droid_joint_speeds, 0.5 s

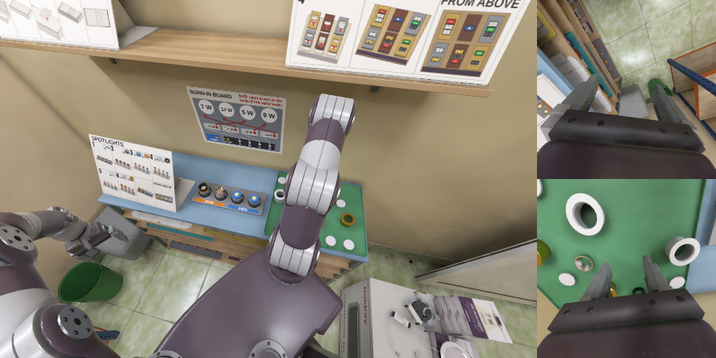R joints 62 29 28 108 3 15 -9, 219 -481 91, 1 1 -100, 83 56 1, 55. L joints 5 45 16 77 0 42 -5, 536 228 130, 0 0 -100, 0 100 0, 94. Torso joints 749. Base. Head -42 53. Camera -2 -51 817, 45 -41 -80, -67 -74 0

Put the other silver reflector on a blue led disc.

[0.46, 0.16, -0.08, -0.23, 0.02, 0.15, -0.48, 0.42, 0.00, 0.01, 0.00, -0.01, 0.00, 0.00, 0.00, 0.00, 0.000, 0.000, 0.000, 0.000, 0.00, 0.00]
